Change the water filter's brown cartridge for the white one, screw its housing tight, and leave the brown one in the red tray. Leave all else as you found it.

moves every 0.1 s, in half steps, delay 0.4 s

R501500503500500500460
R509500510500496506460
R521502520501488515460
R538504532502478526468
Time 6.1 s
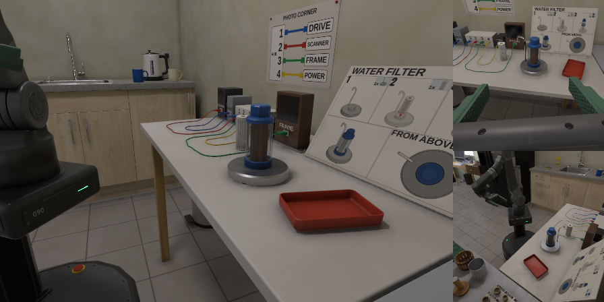C518 R428499349579526555559491419110e378418385

R553506543503470535500
R565506552498468542500
R570504554493468546500
R574502555488470549500
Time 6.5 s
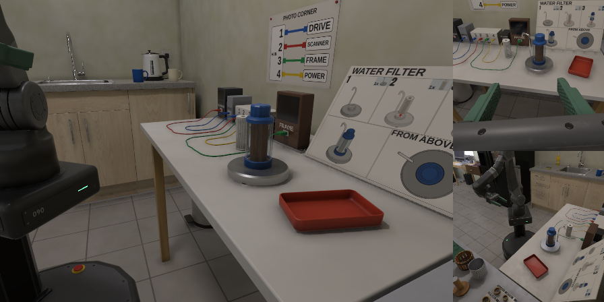C518 R432500353571534562566499425070e380417387

R578502556484474547500
R582502556478480545500
R586502557473486542500
R589502556468492538500
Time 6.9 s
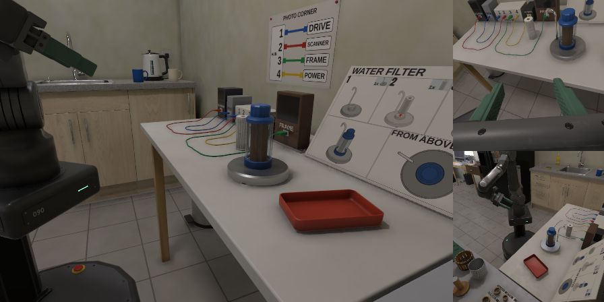C518 R447501364538556573579522442068e386417390

R591502554465500535500
R595502556463506528500
R595504556463510523500
R596508554462516519500
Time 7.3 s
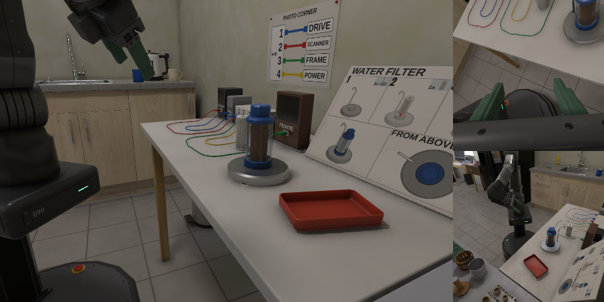C518 R466501376508577563576537446068e395418394

R598512553464520513500
R599514551464524507500
R597518550465528505500
R593522549466528501500
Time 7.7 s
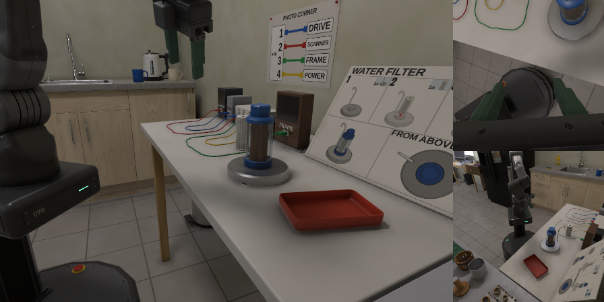C518 R488502388495592539564533431068e408421399

R588524545470528496500
R572520537477524494500
R552514526483520494500
R530508512489512494500
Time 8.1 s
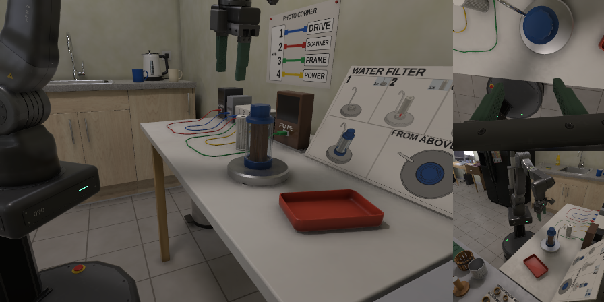C518 R510506399495599514548514413068e423427406

R510502501
hold
hold
hold
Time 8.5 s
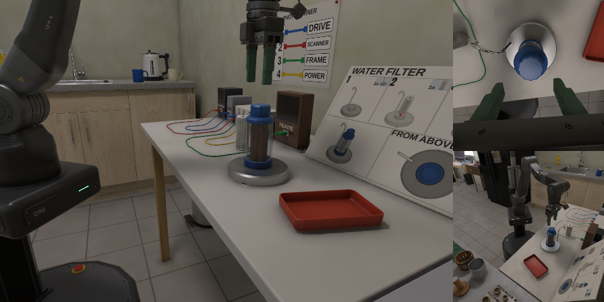C518 R522510406499600500535500406068e432432412

hold
hold
R496498499
hold
R496498499
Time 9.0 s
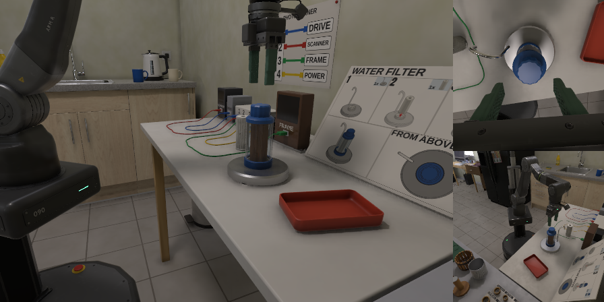C518 R522510406500600500535500406068e432432412

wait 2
R498522499500502500500
R498548499500504500500
R501564498500504500500
R501564498500504500489
R500552500500504500500
R498534499
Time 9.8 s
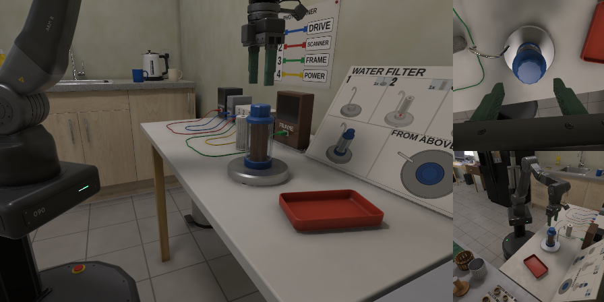C518 R522513406500600500534500406068e433433412

R498514499
hold
hold
R498500499500500500476
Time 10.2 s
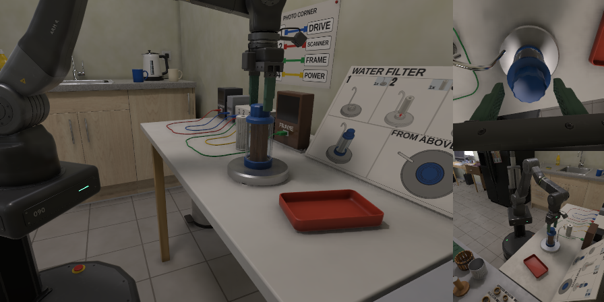C518 R523526406499600500531500405058e436435413

hold
hold
hold
hold
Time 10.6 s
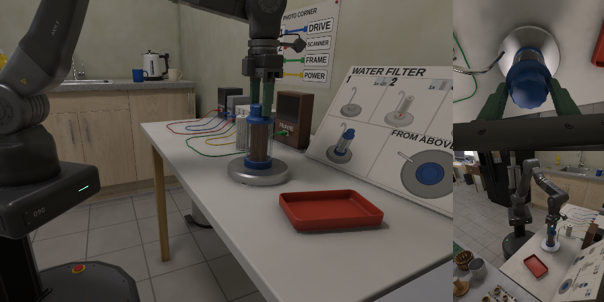C518 R523527405500600500531500405048e437436413

hold
R497500501500476500500
R497498501500446500500
R497498501502418501500
R497498501502400501500
R497498501502394501500
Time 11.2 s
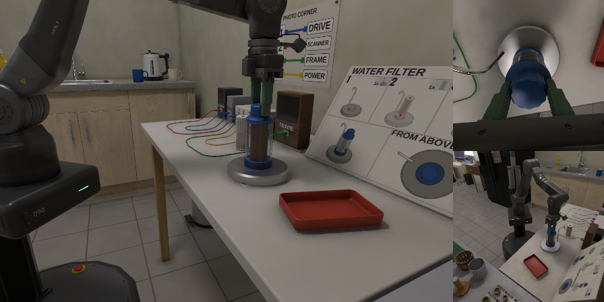C518 R523527405500600500537500407047e437436413

R497498501502394501500
R497498501502392501500
R497498501502392501500
R497498501502394501500
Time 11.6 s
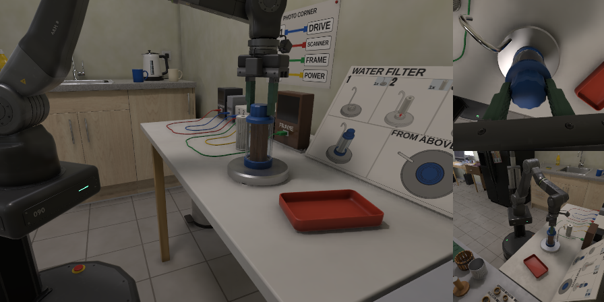C518 R523527405500600499588500452047e436435413

R496498501502394501500
R496498501502394501500
R496498501502394501500
R496498501502392501500
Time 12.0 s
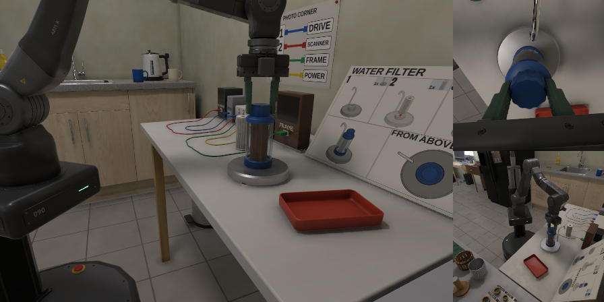C518 R523527405500600499595500530047e436435413

R496498501501392503500
R496498501501394503500
R496498501501394503500
R496498501499394502500
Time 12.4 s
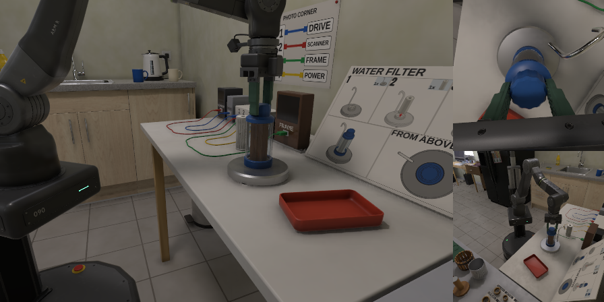C518 R523527405501600500544500590047e436435413

R496498501499394502500
R496498501499392502500
R496498501499392502500
R496498499499394502500
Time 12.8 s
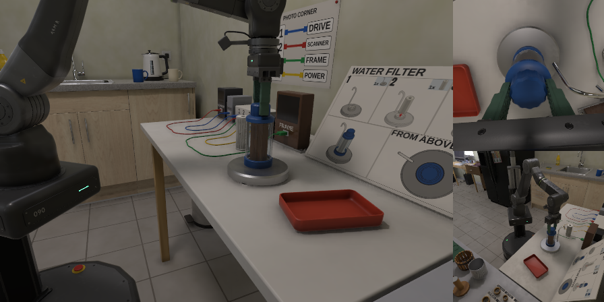C518 R523527405501600500466500594047e436435413

R496498499500394500500
R496498499500394500500
R496498501500394500500
R496498501500394500500
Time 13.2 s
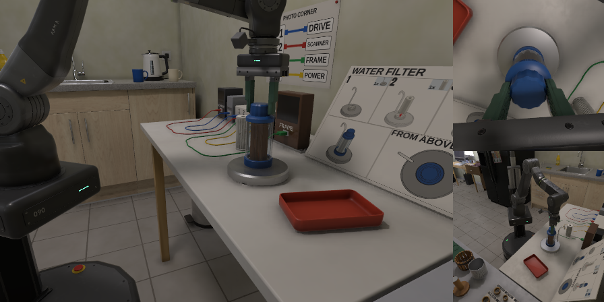C518 R523526406500600500409500541047e436435412

R496498499500394500500
R496498499500394500500
R498498499500394500500
R498498499500392500500
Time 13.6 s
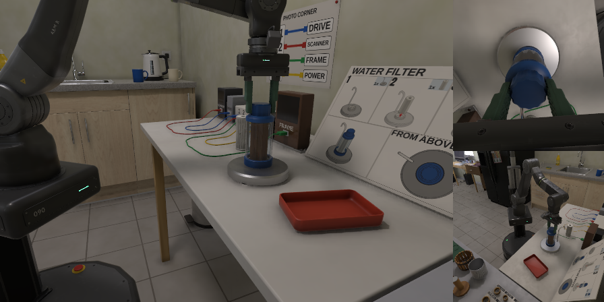C518 R523526406500600500407500462047e436435412

R497498501500400500510
R497498501500438500500
hold
hold
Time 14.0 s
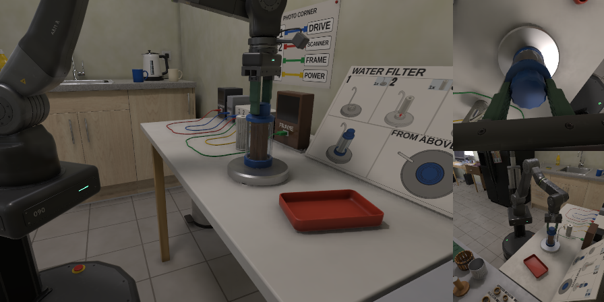C518 R523526405500600500463500407047e436435412

hold
hold
R499498497500546500500
R499498497500592500500
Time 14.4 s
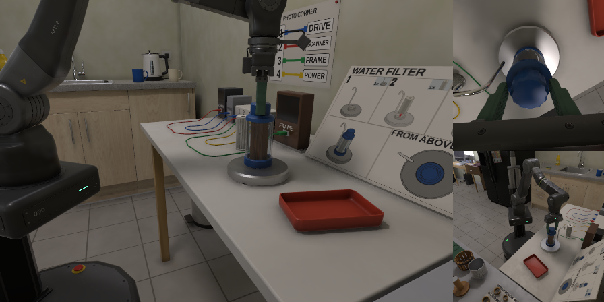C518 R523526406500600500490500401057e436435413

R496500499500608500500
R496500499500608500500
R498498499500610500500
R498498499500610500500
R498498499498608499500
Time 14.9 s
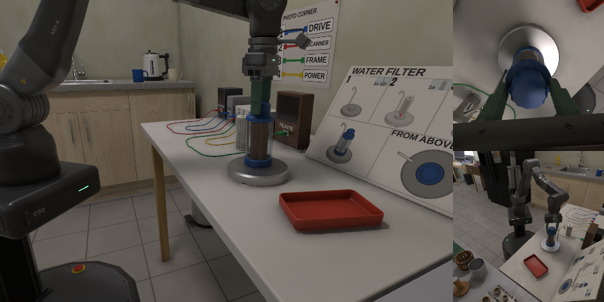C518 R523526406500600500440500420057e436435412

R498498499498608499500
R498498499500610500500
R498498499500610500500
R498498499500610500500
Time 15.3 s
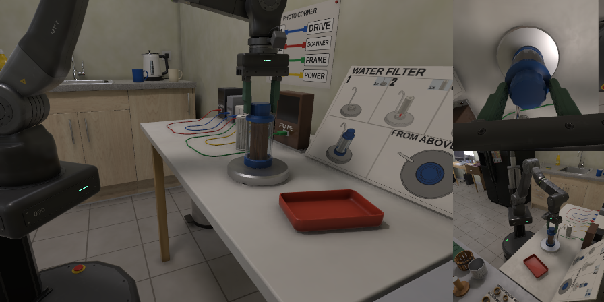C518 R523526405500600500400500490057e436435412

R497498501500610500500
R496498499500608500500
R496498499500608500500
R498498499500610500500
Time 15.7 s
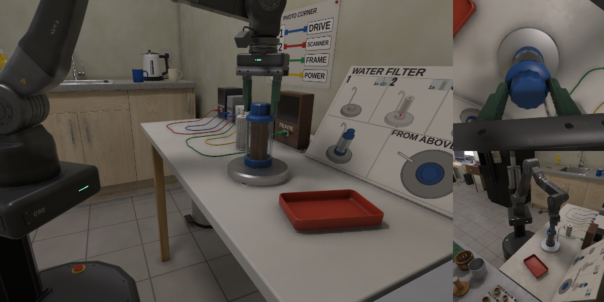C518 R523526406500600500426500567057e436435413

R498498499500610500500
R498500499500610500500
R498500499500608500500
R498498499500608500500
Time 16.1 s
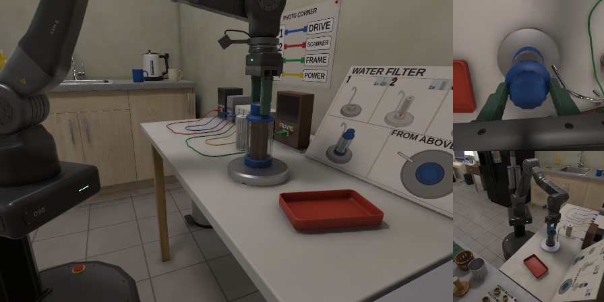C518 R523526406500600500499500600057e436435413

R498498499500610500500
R498498499500610500500
R498498499500602500476
R498498499501568498500
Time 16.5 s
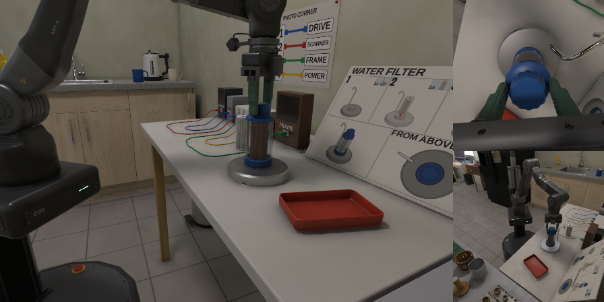C518 R523526406500600500573500569057e436435413

R498498499501522498500
R496498499500462500500
R496498499500414500500
R496498499500392500500
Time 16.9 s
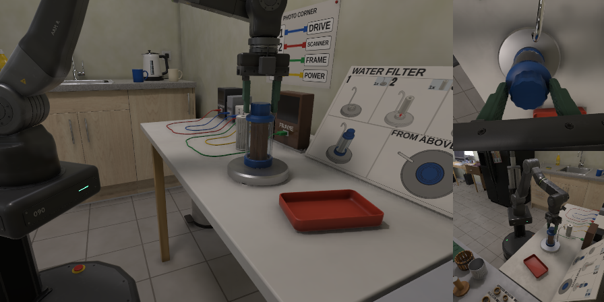C518 R523526406500600500600500505057e436435413

R498498499500388500500
R498498499500390500500
R498498499500390500500
R498498499500390500500
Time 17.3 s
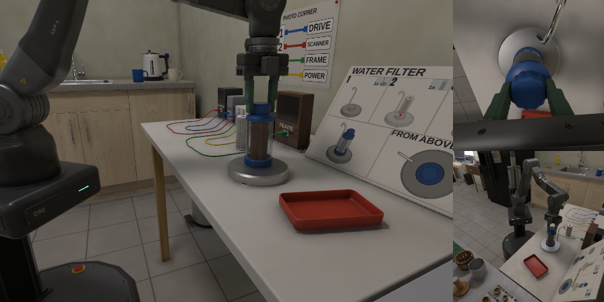C518 R523526406500600500584500554045e436435413

R498498499500390500500
R498498499500390500500
R498498499502390501500
R497498501502390501500
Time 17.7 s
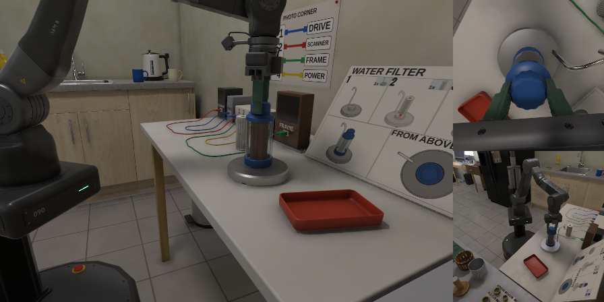C518 R523526405500600500517500599045e436435413

R497498501502390501500
R497498501502390501500
R497498501502388501500
R497498501502388501500
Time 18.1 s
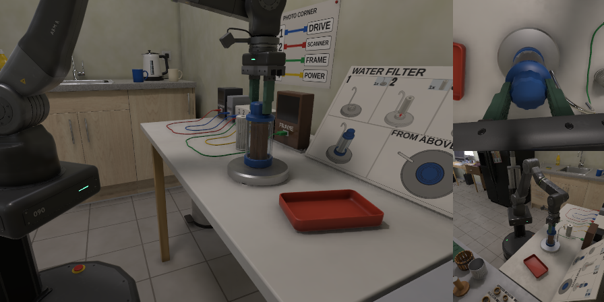C518 R523526405500600500438500579045e436435413

R497498501502390501500
R497498501502390501500
R497498501502390501500
R496498501502390501500
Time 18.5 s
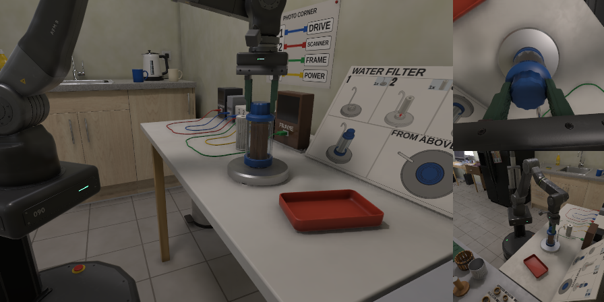C518 R523526405500600500400500506045e436435412

R496498501502390501500
R496498501501390503500
R496498501501398503512
R496498501499436502500
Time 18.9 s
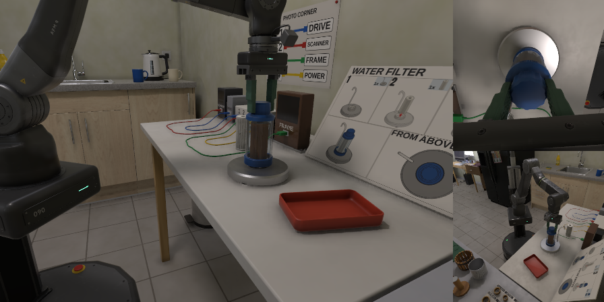C518 R523526405501600500428500431045e436435412

hold
R496498501499496502500
hold
hold
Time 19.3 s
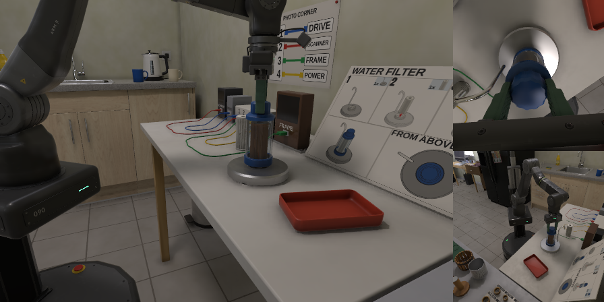C518 R523525405501600500488500401045e436435413

hold
hold
hold
hold
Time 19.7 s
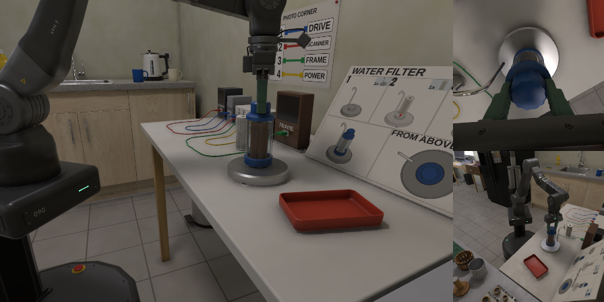C518 R523525405500600500491500400049e436435413

R498498499500548500500
R498498499500594500500
R498498499500608500500
R496498499500608500500
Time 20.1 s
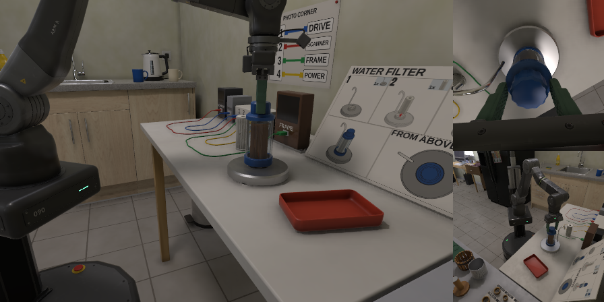C518 R523525406500600500490499400057e436435413

R496498499500610500500
R498498499500610500500
R498500499500608500500
R498500499498608499500
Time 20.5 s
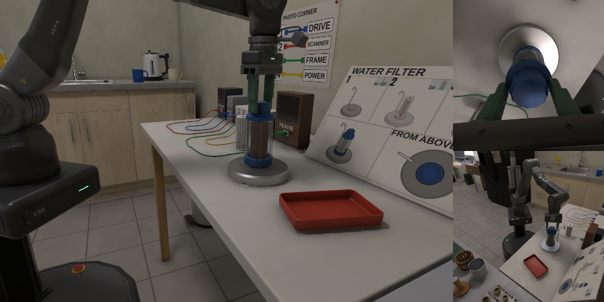C518 R523525406499600500425500434057e436435413

R498498499498610499500
R498498499500610500500
R498498499500610500500
R498498499500610500500
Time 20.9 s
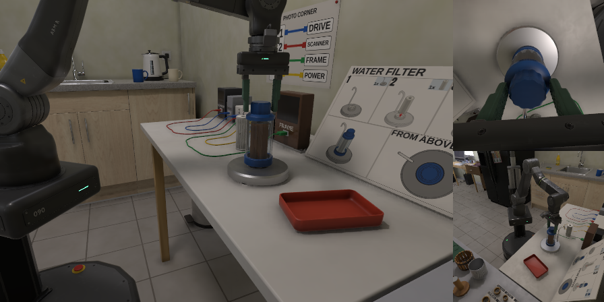C518 R523526406500600500401500511057e436435412

R498498499500608500500
R496498499500608500500
R496498499500610500500
R498498499500610500500
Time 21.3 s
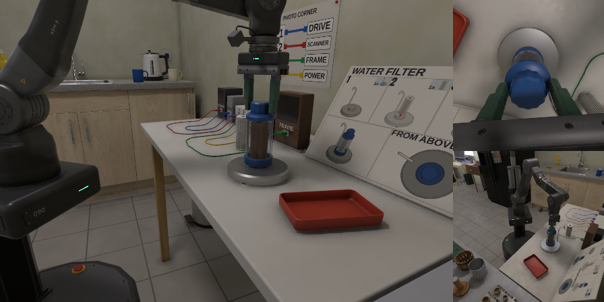C518 R523525406500600500441500581057e436435413

R498498499500610500500
R498498499500608500500
R498498499500608500500
R498498499500610500500
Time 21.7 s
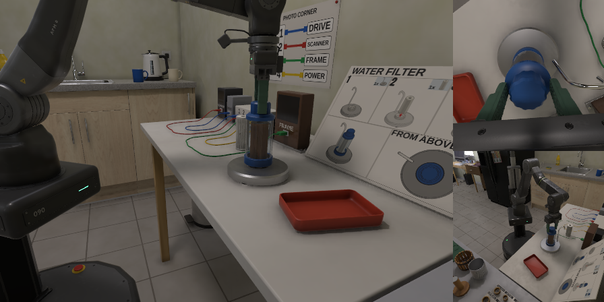C518 R523525406500600500520500598057e436435413

R498500499500610500500
R498498499500602500476
R498498499500566500500
R498498499500522500500
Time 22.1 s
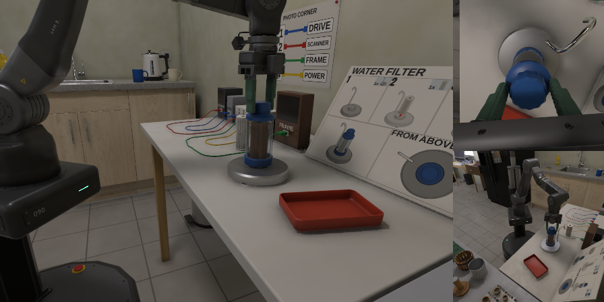C518 R523525406500600500586500552057e436435413

R498498499501462498500
R498498499501414498500
R496498499501394498500
R498498499501390498500
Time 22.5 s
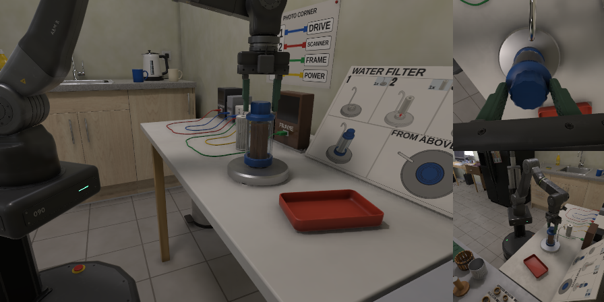C518 R523525406499600500600501505051e436435413

R498498499501388498500
R498498499503388499500
R498498499503390499500
R498498499503390499500
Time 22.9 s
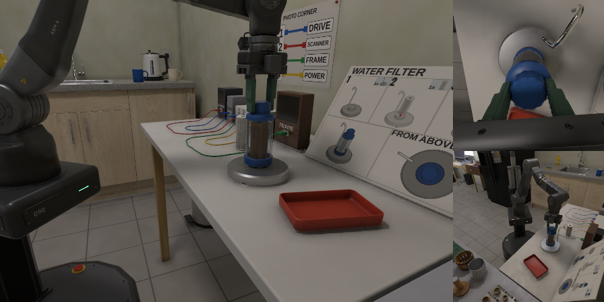C518 R523525406500600499571501570046e436435413

R498498499502390501500
R497498501502390501500
R497498501502390501500
R497498501502390501500
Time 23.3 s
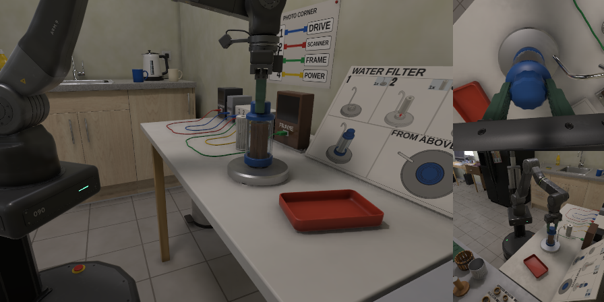C518 R523525405500600499496501600046e436435413

R497498501502390501500
R497498501502390501500
R497498501501390503500
R497498501501390503500
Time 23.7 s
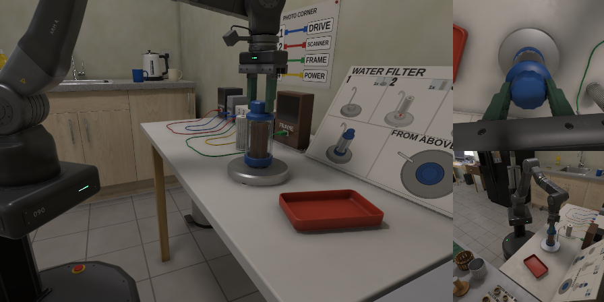C518 R523525405501600499423501564046e436435413

R497498501501390503500
R496498501501390503500
R496498501501390503500
R496498501499390502500
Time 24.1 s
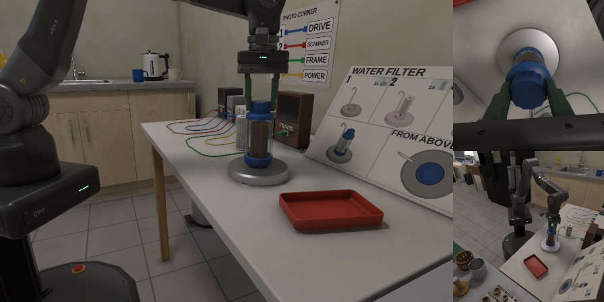C518 R523525405501600500401501486046e436435412

R496498501499390502500
R496498501499396502511
R496498501499436502500
R496498501499478502500
